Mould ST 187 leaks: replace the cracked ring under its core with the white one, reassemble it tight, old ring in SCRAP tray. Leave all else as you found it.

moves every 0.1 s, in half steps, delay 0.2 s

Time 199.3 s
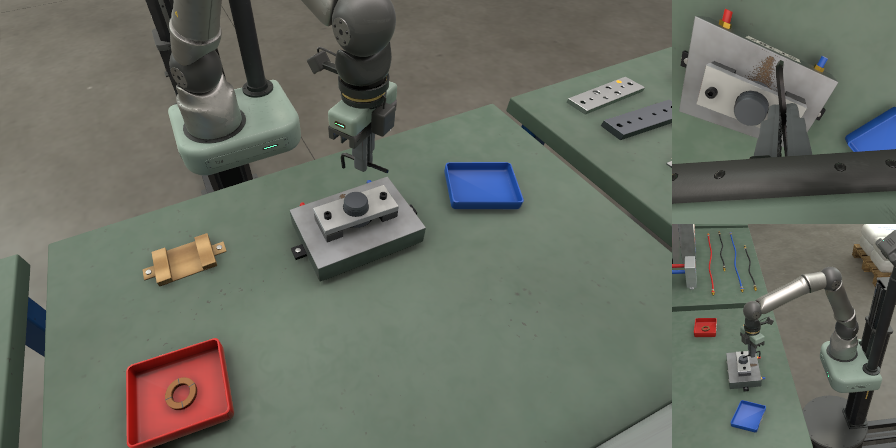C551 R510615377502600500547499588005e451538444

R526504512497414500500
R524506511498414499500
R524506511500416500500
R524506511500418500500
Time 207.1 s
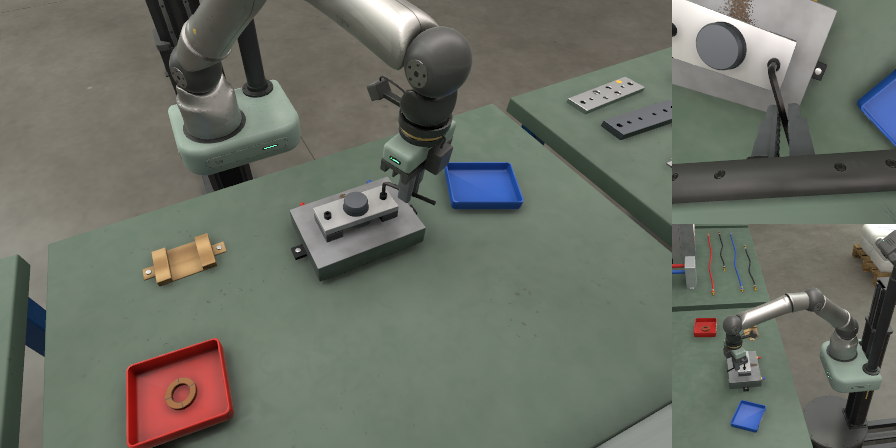C551 R527621365495600503568501573008e470556431

hold
R498500499500502500500
R500502500499486502500
R502504504499470504500
R504504505499466504500
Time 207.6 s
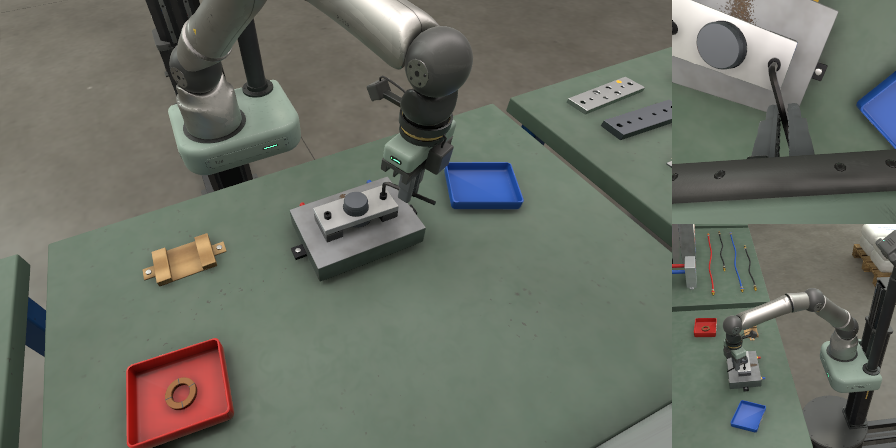C551 R527621365494600502564502577007e470556431

R504506505500470503512
R502502504500482503500
hold
hold
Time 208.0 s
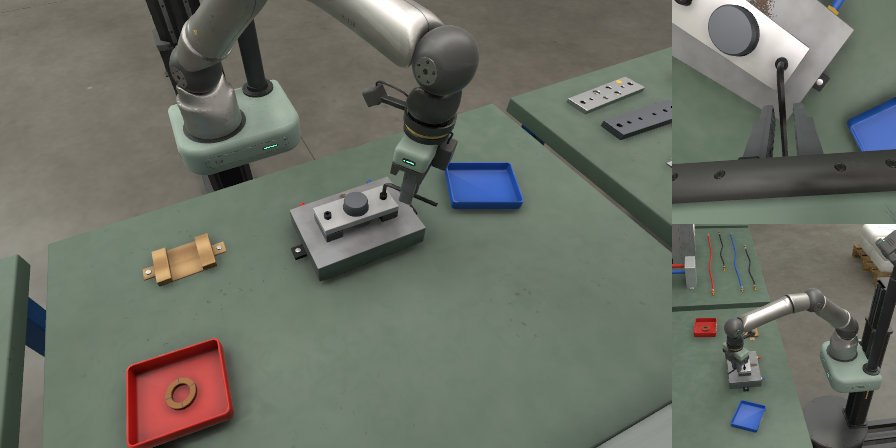C551 R527622365491600501545503589017e471556431

hold
R504500498500500497500
R508500496498500496500
R516502492501500498500
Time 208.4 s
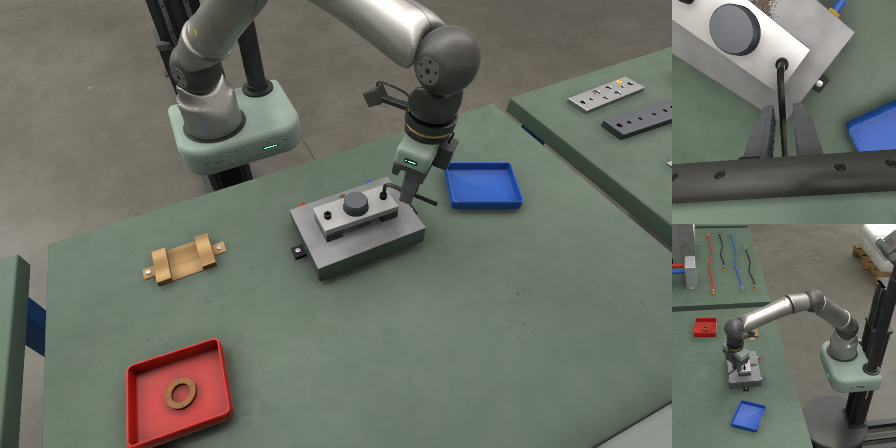C551 R528622365491600501545503589017e471556431

R527504488503500500500
R531506483504500498500
R528502486502500494500
R520502490
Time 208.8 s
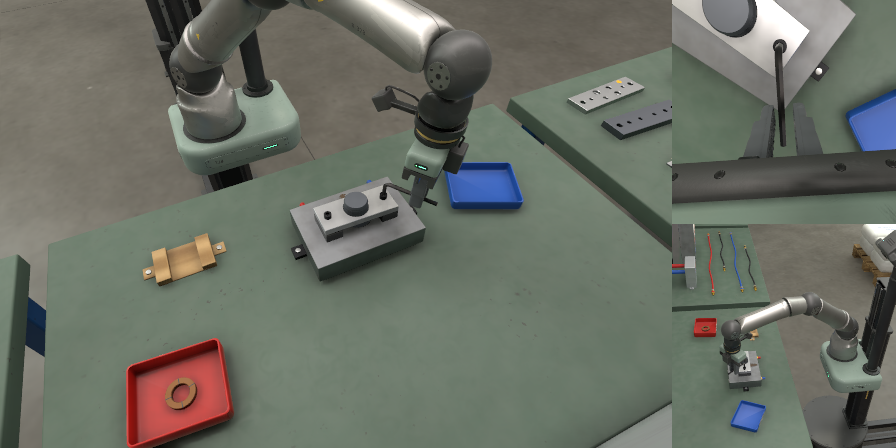C551 R533622363493600502545501589017e474562427

R514500495500500497483
hold
hold
hold
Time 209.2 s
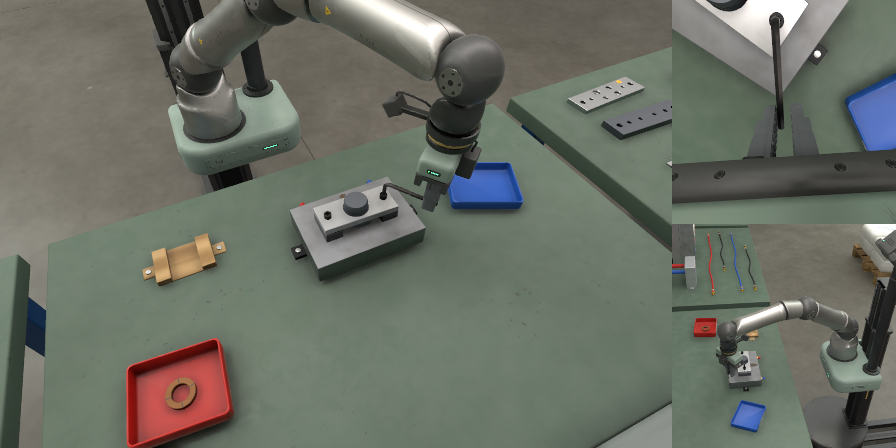C551 R536622361495600502545500589005e475564425

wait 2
R498500496500502500500
R495500494498508499500
R494500491500514497500
R493500490500514497500
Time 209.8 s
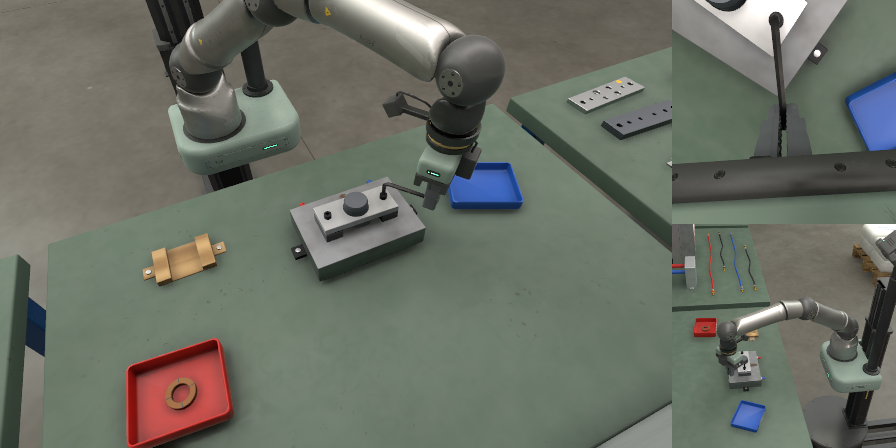C551 R535622361496600502548500588005e475564425

R493500490498514499500
R493500490498514499500
R491498488497516498500
R488498486497518498500
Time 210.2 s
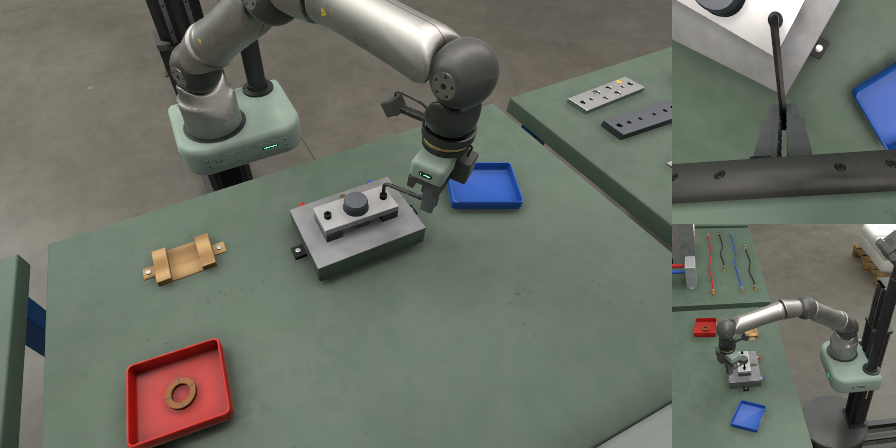C551 R534622360497600503556499583005e474564424

R485496483497520498500
R482496481496522499500
R480496480497522500500
R480496480497522500500
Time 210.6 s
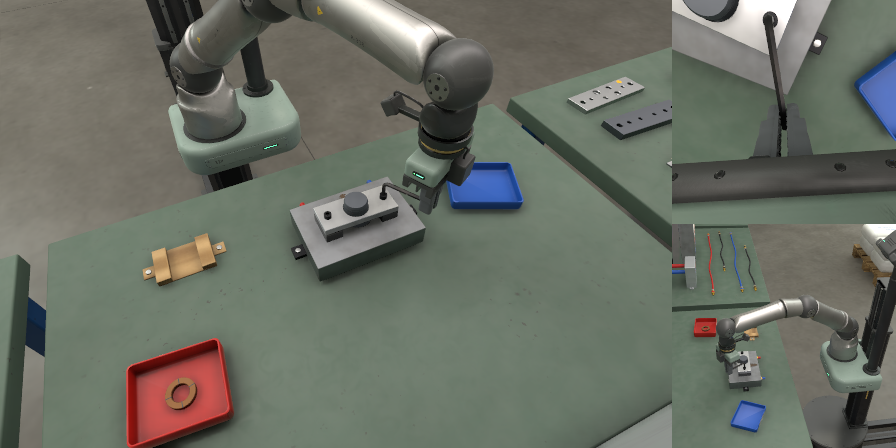C551 R534622359500600502564499576006e473563425

R479496479497522500500
R477496480496520502500
R477496480496520502500
R476496482497522500500
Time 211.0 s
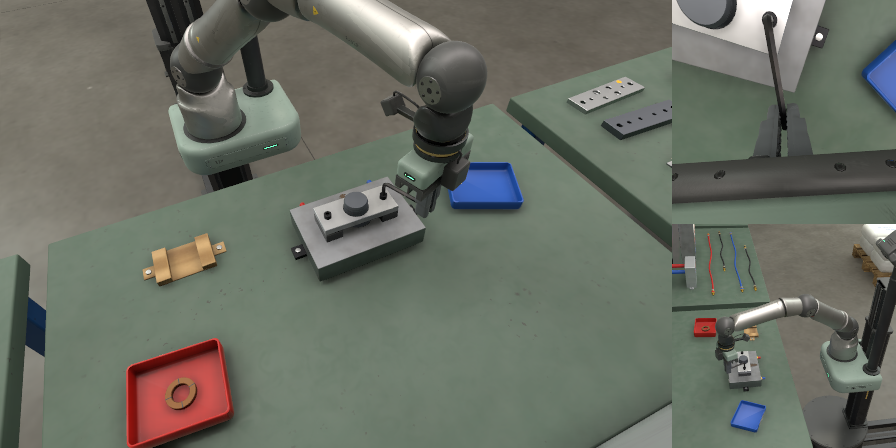C551 R532622357501600502573498569006e473562424

R476496482499522502500
R476496482498522503500
R473496482498522503500
R473496482498522503500
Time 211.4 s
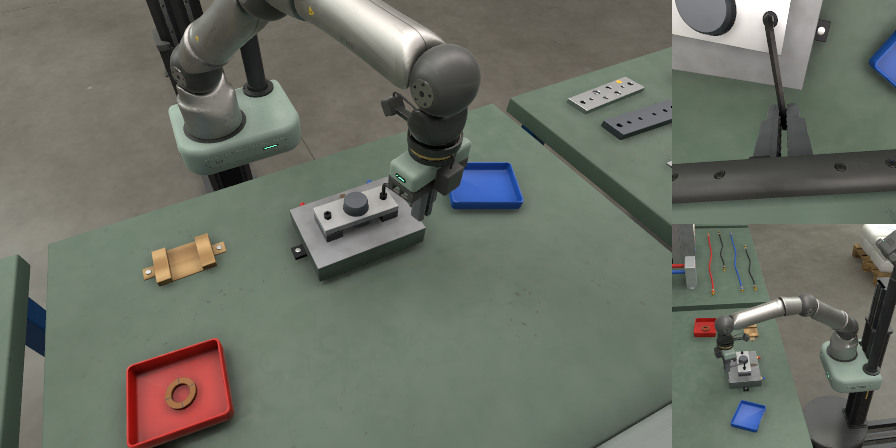C551 R531622355501600501580498560006e472562424

R472496484498522503500
R474496485498520503500
R473496487498520503500
R471496485498522503500
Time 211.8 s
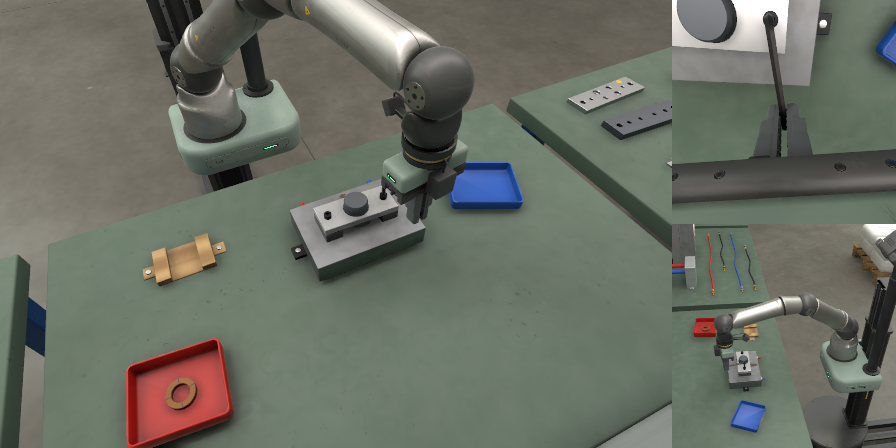C551 R529622354501600501586498550006e471561424

R470496487499522504500
R470496487500522503500
R469496488500522503500
R469496488499522504500
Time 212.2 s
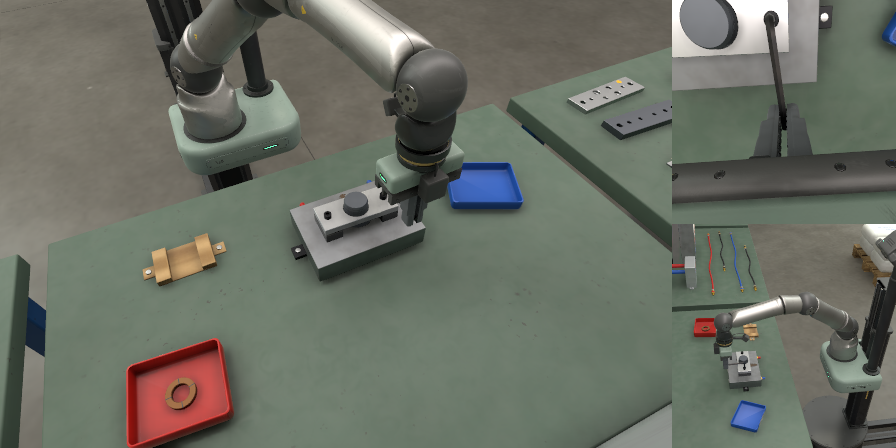C551 R526622352502600501592498540005e471561424

R470496490499522504500
R469496491499522504500
R469496491499522504500
R468496493499524504500
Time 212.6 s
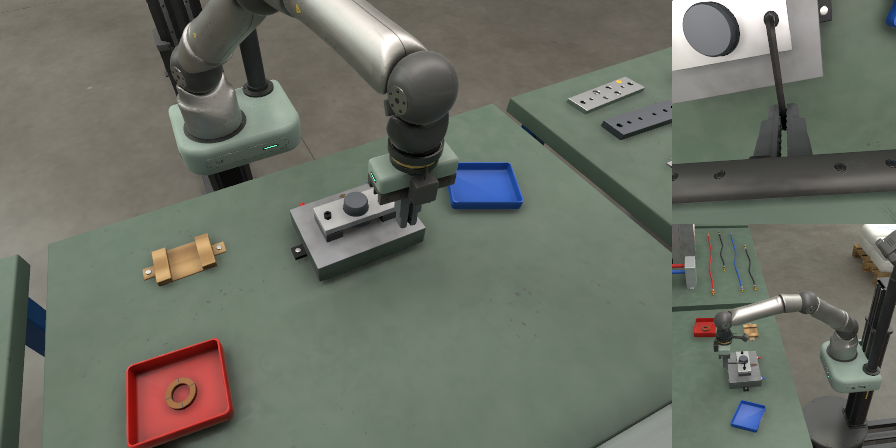C551 R524622352502600501596498528005e470559425

R468496493499524504500
R468496496499522504500
R468496496499522504500
R468496496502522504500
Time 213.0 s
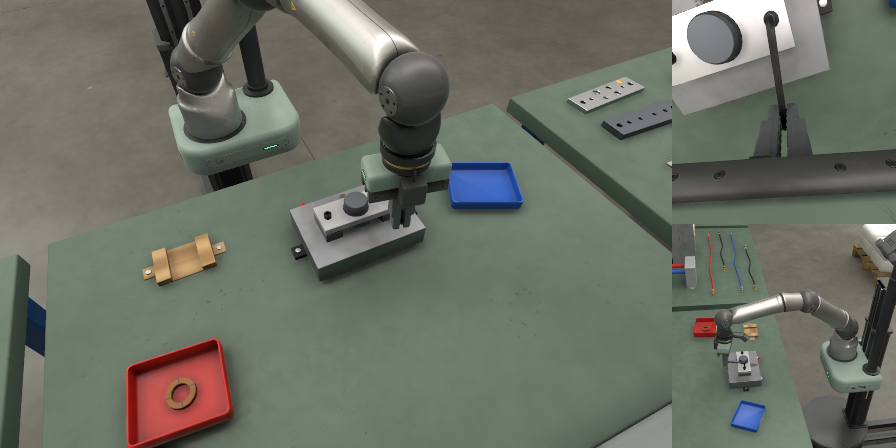C551 R522622351502600500599498516005e469558426

R468496498502522504500
R468496498499522504500
R467496500501522506500
R467496500502522504500e500494510
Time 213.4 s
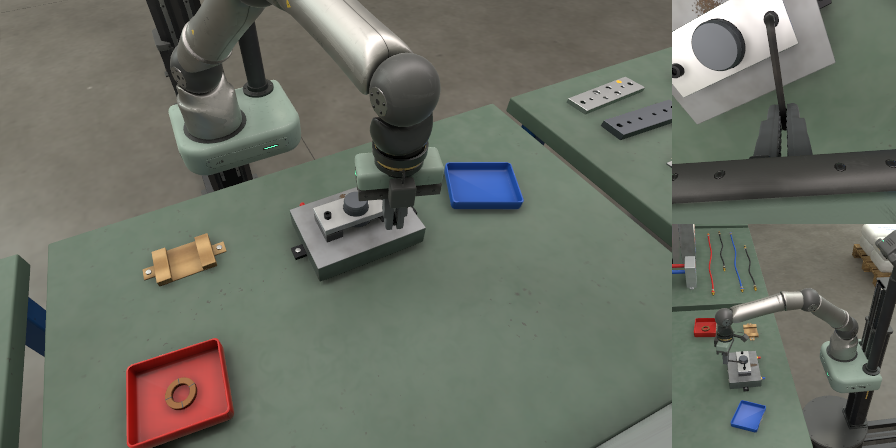C551 R519622351502600500600498504005e468557427

R467496500502522504500
R468496503502522504500
R468496503502522504500
R468496503501522506500
